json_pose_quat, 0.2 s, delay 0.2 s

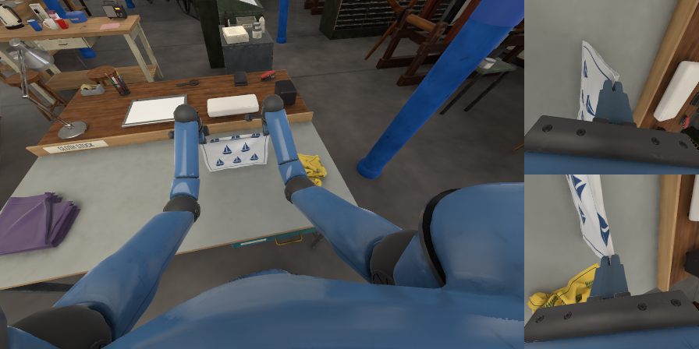R 735 -160 1078, 40 1 -92, 92 0 40, 2. L 736 139 1078, 40 0 -91, 91 0 40, 3. Base. Head -11 55. Camera 101 -14 1656, 56 -11 -82, -20 -98 0
{"right": {"position": [0.735, -0.160, 1.078], "rotation": [0.143, 0.690, 0.694, 0.148], "gripper": 0.002}, "left": {"position": [0.736, 0.139, 1.078], "rotation": [0.147, 0.691, 0.693, 0.146], "gripper": 0.003}, "base": [0.000, 0.000, 0.000], "head": [-0.197, 0.962]}

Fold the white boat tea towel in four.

{"right": {"position": [0.732, -0.159, 1.075], "rotation": [0.143, 0.690, 0.694, 0.149]}, "left": {"position": [0.732, 0.138, 1.076]}}
